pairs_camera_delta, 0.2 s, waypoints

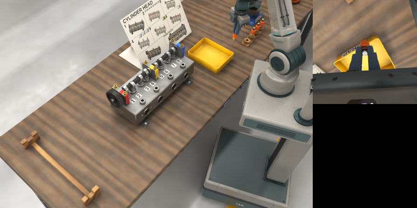R 418 -383 1741, 0 61 79, 38 73 -57, 11. Base. Camera 1312, 0 -61 -80

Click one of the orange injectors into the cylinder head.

position x=-80 y=+36 z=-52 rotation rx=+0.0 ry=+0.3 rz=+0.3 grip=-5 | base forward=+0 left=+0 turn_left=+0.0
